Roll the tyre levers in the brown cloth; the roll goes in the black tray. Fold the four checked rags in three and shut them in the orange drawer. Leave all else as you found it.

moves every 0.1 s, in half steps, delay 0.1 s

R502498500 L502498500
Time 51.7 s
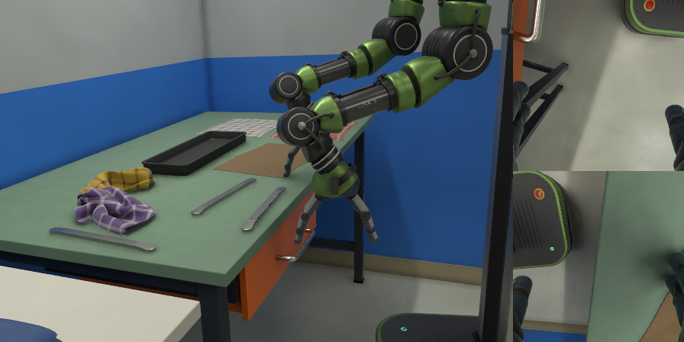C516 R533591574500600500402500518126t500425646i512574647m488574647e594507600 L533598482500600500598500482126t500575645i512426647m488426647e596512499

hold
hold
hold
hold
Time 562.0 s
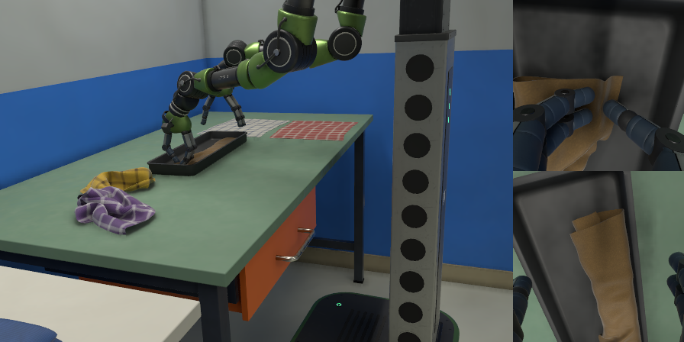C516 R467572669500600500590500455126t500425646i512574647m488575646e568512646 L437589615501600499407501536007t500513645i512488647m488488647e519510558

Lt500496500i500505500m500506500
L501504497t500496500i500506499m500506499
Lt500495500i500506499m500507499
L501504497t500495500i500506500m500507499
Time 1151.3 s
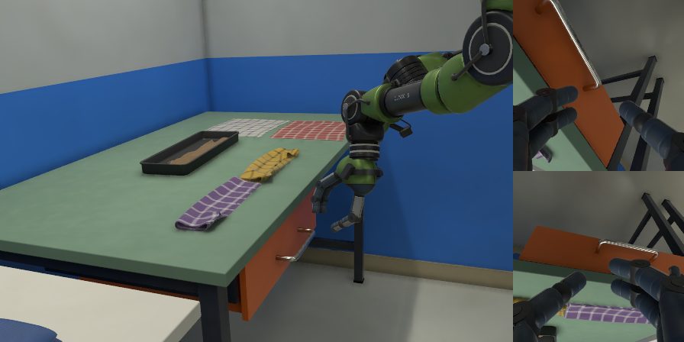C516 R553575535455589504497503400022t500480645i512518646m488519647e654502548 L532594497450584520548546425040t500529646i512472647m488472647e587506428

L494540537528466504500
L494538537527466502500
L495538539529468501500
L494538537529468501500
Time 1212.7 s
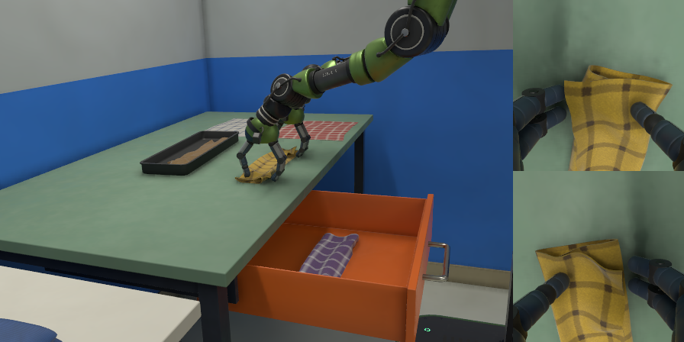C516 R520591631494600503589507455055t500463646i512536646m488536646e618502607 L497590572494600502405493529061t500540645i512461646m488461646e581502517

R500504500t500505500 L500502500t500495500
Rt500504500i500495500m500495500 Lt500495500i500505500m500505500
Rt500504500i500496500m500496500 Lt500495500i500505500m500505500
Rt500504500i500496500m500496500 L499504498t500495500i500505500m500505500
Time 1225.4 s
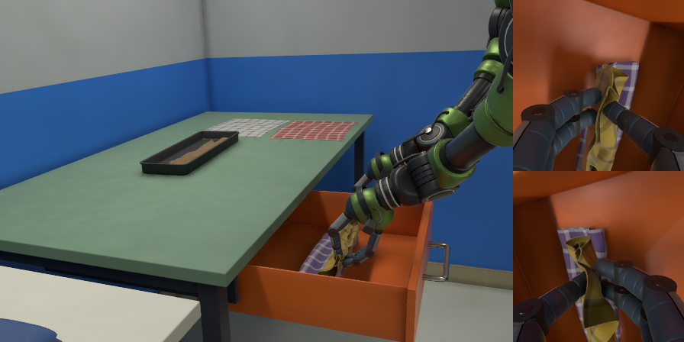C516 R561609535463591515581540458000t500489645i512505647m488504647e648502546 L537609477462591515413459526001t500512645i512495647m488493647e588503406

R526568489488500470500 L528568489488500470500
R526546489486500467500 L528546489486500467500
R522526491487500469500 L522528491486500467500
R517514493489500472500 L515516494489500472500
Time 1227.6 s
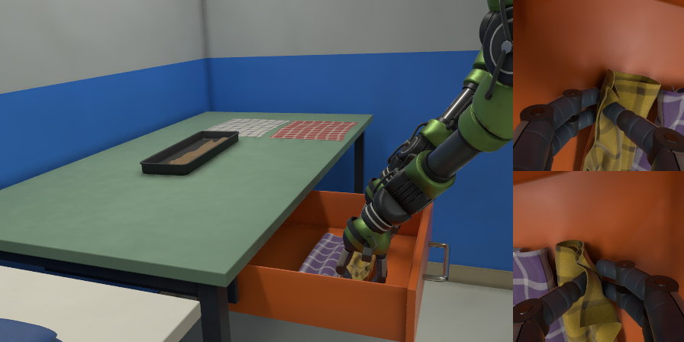C516 R568624532492600503589508454001t500489644i512507646m488507646e641505539 L545624474492600503405492529003t500512645i512493647m488491647e589505416

R518496491491500478500t500492502i500510501m500511501 L517496493491500478500i500489500
R520496490491500478500m500504500 L519496492490500476500t500503500i500495500m500496500
R520496492490500476500m500501500 L521496494490500476500m500499500
R522494491488500477500 L523494493490500476500
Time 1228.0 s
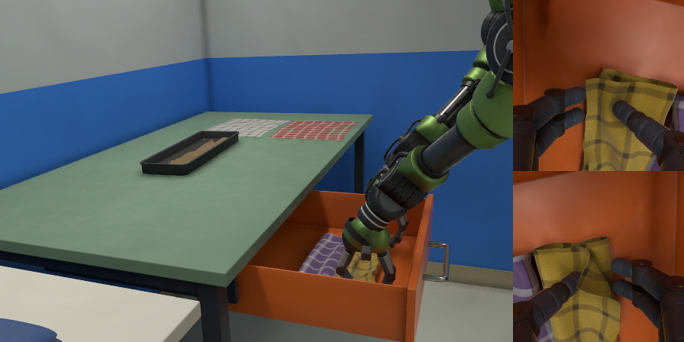C516 R571624531504600499589496454026t500478646i512521647m488521647e642505538 L547624472503600498405504529026t500522646i512479646m488479647e590505416

R523494488488500477500 L524494490490500476500
R525494488490500476500 L524492490492500475500
R525490488490500476500 L526490489492500475500
R520478492492500481500 L522480491492500481500
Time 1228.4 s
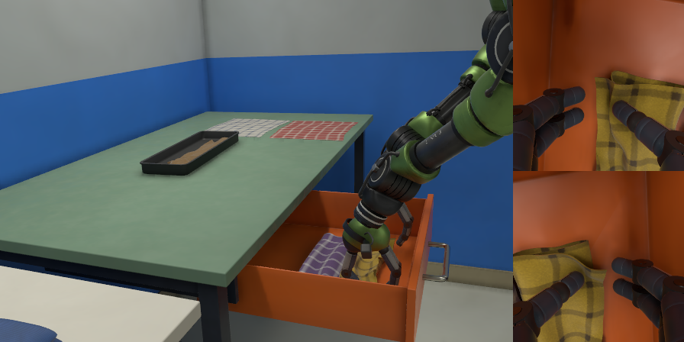C516 R575623529517598493587482455026t500477646i512521647m488521647e642505537 L551623471517598493406518529026t500522645i512479646m488479647e591505417

R517468493495500487500 L517468493
R511466495 L511466495498500494500
R507472497 L507472497
hold
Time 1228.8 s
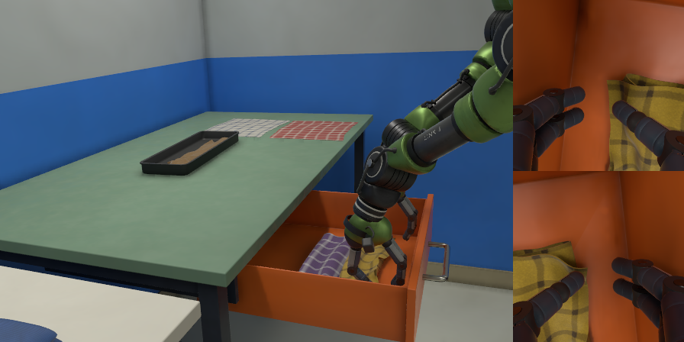C516 R578619528525596490585473455026t500477646i512521647m488521647e644504537 L554619470525596490408527528026t500522645i512479646m488479647e592505415

R502492499 L502492499
hold
hold
hold
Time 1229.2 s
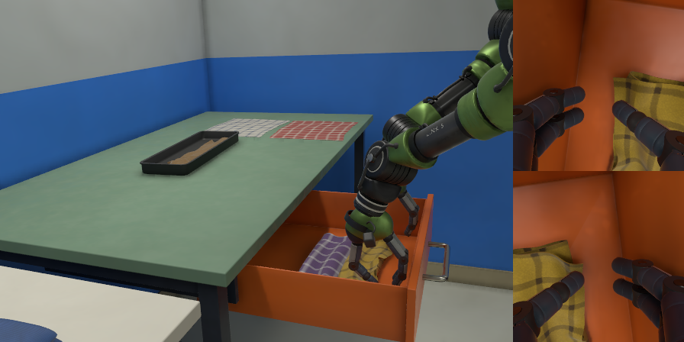C516 R578617528526596490585472455026t500477646i512521647m488521647e645504537 L555617470525596490408527528026t500522645i512479646m488479647e593504414

R500492500501500502500 L500492500501500502500
R498484501502500506500 L498484501502500506500
R498468501505500511500 L496468502505500511500
R496452502507500517500 L494452502506500515500
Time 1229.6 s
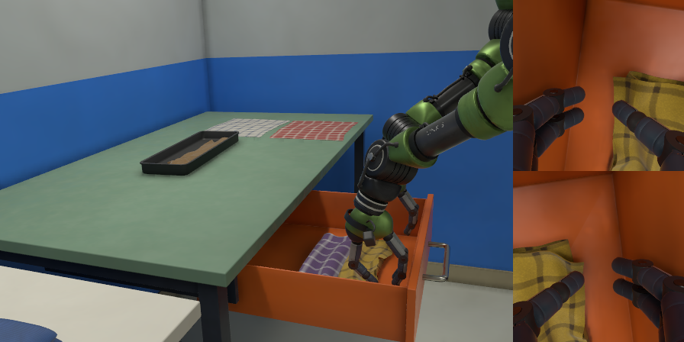C516 R578616528525596490585473455026t500477646i512521647m488521647e646504537 L555616470525596490408526528026t500522645i512479646m488479647e594504413

R494434502509500522500 L493434503509500522500
R491424504511500528500 L491424504511500528500
R487424505511500528500 L489424505511500528500
R487434505511500526500 L487434505511500526500
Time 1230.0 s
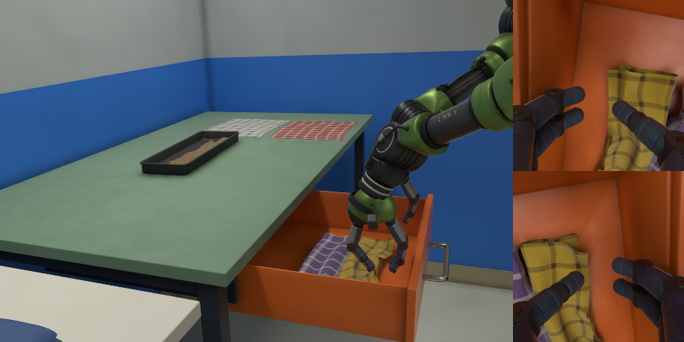C516 R577607528514599494588485454026t500477646i512521647m488521647e654501541 L553607470514599494405515529026t500522645i512479646m488479647e596502405

R487450505508500520500 L487452505508500520500
R491468504505500513500 L491468504506500515500
R494484502503500507500 L495482504
L498492501
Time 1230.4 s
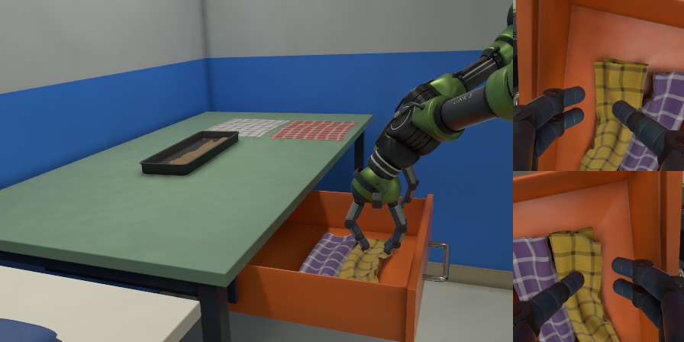C516 R575597529501600500589499454026t500477646i512521647m488521647e660498546 L551597471501600500404501529026t500522645i512479646m488479647e596499397

R500498500
hold
hold
R500504500 L500504500
R497510499 L498512501
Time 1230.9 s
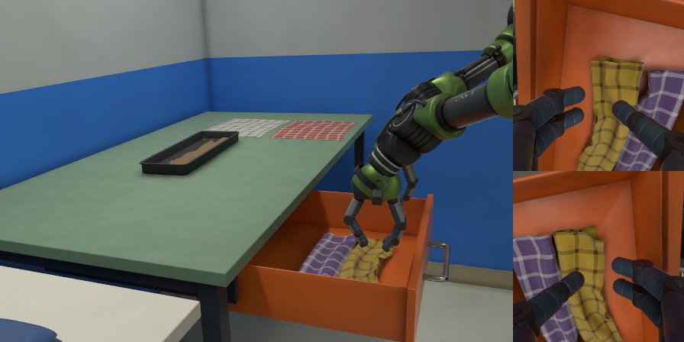C516 R574597529500600500589500454026t500477646i512521647m488521647e660498546 L551597471500600500404500529026t500522645i512479646m488479647e596499397

R493524499 L495524504
R488536498 L493536505
R483550500 L490550506
R480562499 L486560508
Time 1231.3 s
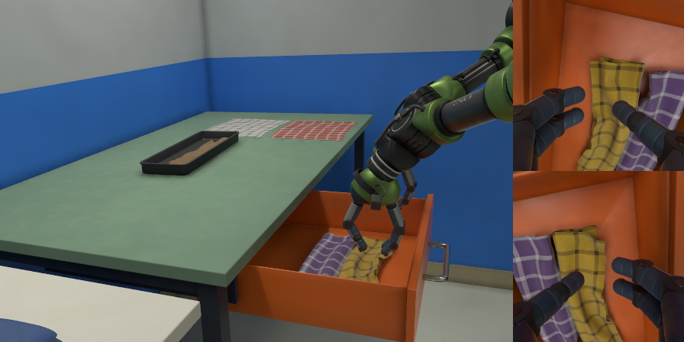C516 R573600529500600500589500454026t500477646i512521647m488521647e658499545 L550600472500600500404500530026t500522645i512479646m488479647e596500399

R478570498 L484570509
R478574498 L485574511
R480574498 L486574508
R482572499 L488572507
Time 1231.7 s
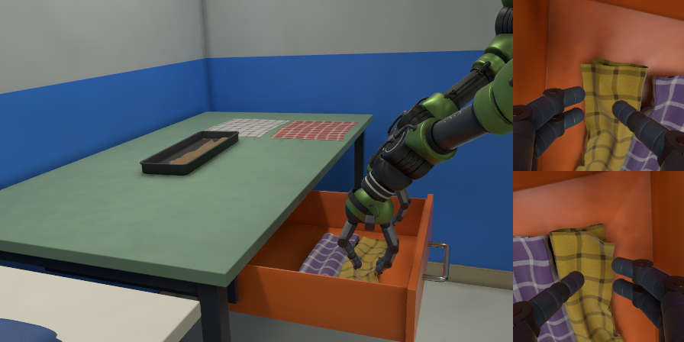C516 R570612529500600500589500454026t500477646i512521647m488521647e648503541 L547612473500600500404500529026t500522645i512479646m488479647e593503409

R488564498 L491566506
R493554499 L495556504
R497540499 L499540503
R500528500 L500526500
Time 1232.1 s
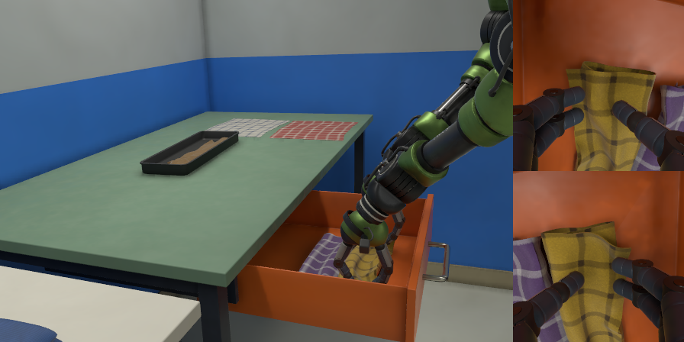C516 R568622529500600500589500454026t500477646i512521647m488521647e641505539 L546622474500600500404500529026t500522645i512479646m488479647e590505415

hold
R500506500 L500506500
hold
hold
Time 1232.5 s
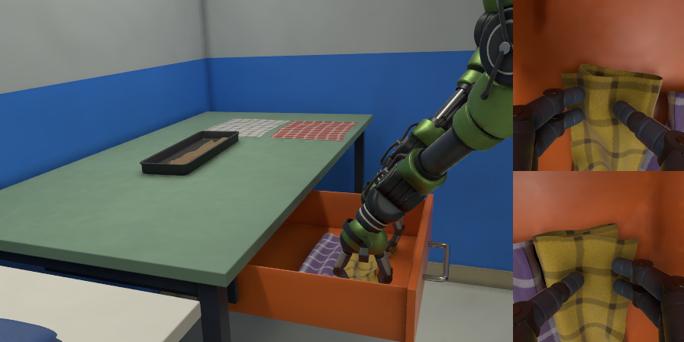C516 R567626529500600500589500454026t500477646i512521647m488521647e638505538 L546625474500600500404500529026t500522645i512479646m488479647e589505418

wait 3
R502502499 L502500499
L502502499
R502504499
hold
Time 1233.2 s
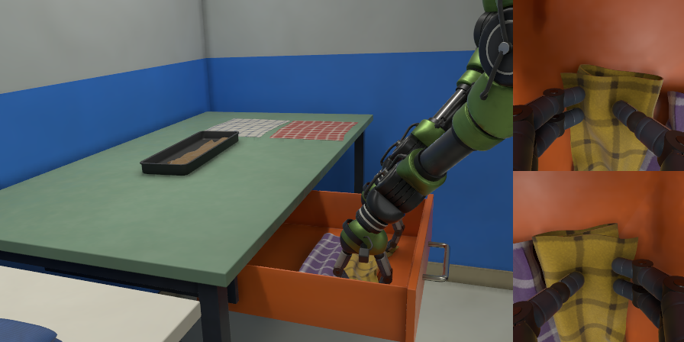C516 R567626529500600500589500454026t500477646i512521647m488521647e638505538 L546626474500600500404500529026t500522645i512479646m488479647e589506418

hold
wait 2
R500500500 L499500498
R501502502 L497500499
R500502504 L497500497
